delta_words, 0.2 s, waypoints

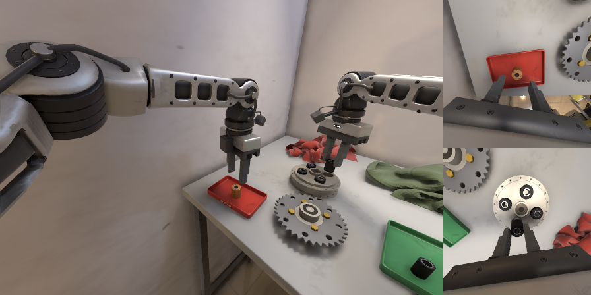R 329 238 425, -1 100 0, -35 0 94, 27. L 42 252 374, 0 100 0, 48 0 -88, 49. Base. Camera 335, 0 42 91, 100 0 0

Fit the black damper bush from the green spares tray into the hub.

R right 1 down 6 close 27 B500500500
